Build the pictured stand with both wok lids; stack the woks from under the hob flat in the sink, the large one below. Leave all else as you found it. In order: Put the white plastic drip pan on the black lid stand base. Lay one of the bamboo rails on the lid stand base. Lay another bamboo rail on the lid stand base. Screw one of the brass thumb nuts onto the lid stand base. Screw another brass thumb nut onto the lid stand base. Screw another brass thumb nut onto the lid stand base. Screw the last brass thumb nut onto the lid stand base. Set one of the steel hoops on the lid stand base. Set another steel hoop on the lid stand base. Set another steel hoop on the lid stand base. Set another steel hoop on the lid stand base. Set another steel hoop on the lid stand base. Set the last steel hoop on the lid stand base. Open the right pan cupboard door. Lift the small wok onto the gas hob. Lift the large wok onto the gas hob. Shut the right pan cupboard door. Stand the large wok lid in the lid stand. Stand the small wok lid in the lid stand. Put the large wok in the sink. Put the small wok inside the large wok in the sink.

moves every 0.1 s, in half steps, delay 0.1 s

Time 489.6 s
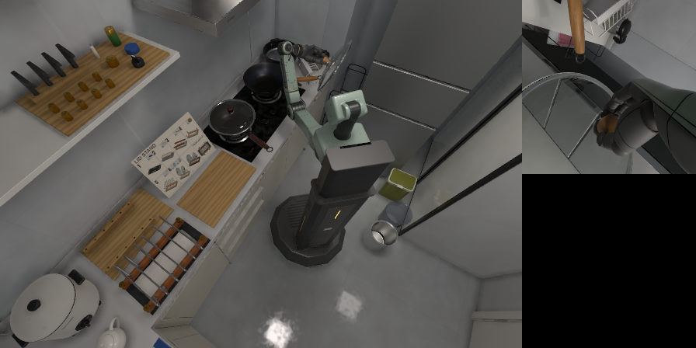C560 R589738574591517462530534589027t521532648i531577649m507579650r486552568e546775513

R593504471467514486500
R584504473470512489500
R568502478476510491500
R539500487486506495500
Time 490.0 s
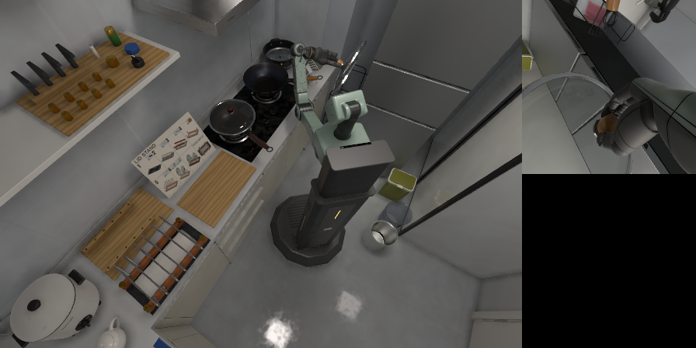C560 R609739568587499451542551575027t520532648i532576649m508579650r486552568e558779514

hold
hold
hold
hold
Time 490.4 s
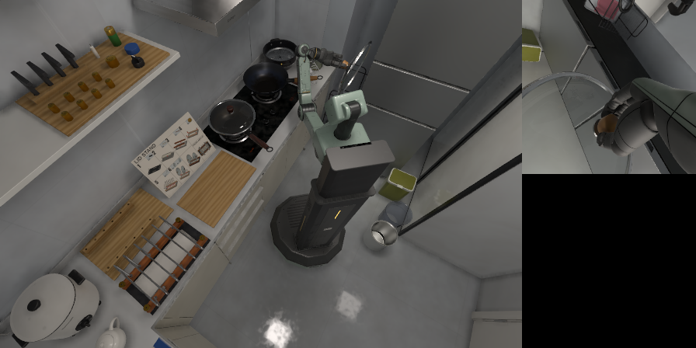C560 R614739566586495449545554571027t520532648i532576649m508579650r486552568e561780514

hold
B499500501
R499496499498500496500 B495500503
R500496497 B490500507
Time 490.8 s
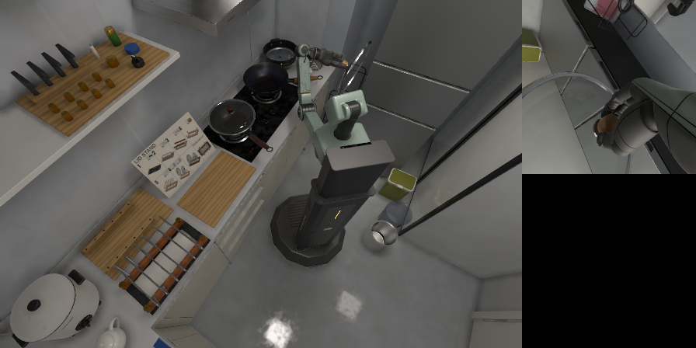C560 R614739566586495449545554571027t520532648i532576649m508579650r486552568e561780514

B485500512
B479500516
B474500519
B470499522
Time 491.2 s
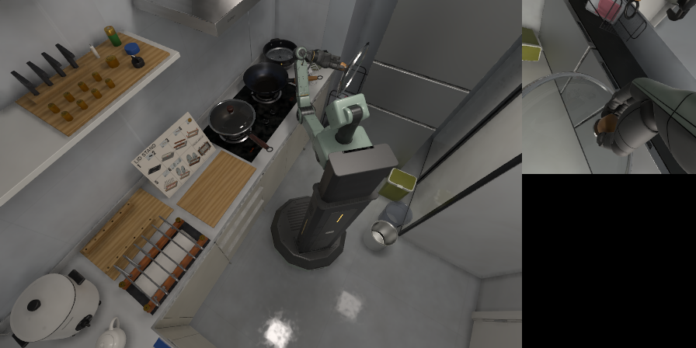C560 R610739561587494452543554572027t520532648i532577649m508579650r486552568e559780507

R498496496 B466499526
R497496497 B461499527
B456499530
B452499534
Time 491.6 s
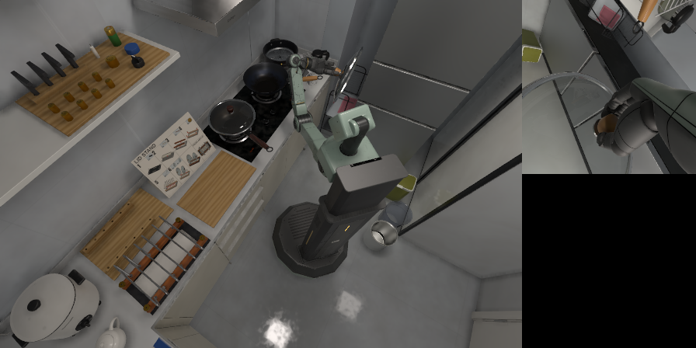C560 R600739548591494459538554575027t520532648i532577649m508579650r486552568e553780491

B449498537
R499496499 B446498540
B444498541
B441498542
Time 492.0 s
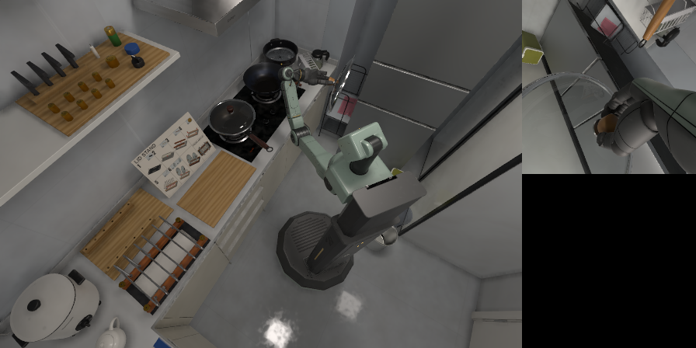C560 R588739528595494469529554579027t520532648i532576649m508579650r486552568e548780466

R503496497 B439497544
B437497545
R500496497499498499500 B436497545
B435497545
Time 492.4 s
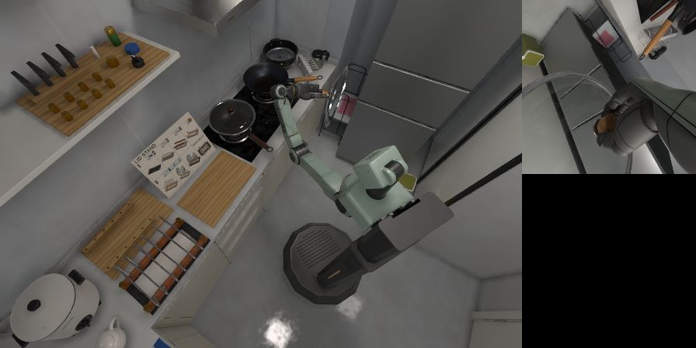C560 R577739502598494483518554582027t520532648i532576649m508579650r486552568e545780435

B434497546
B434497546
B435497546
B436497546
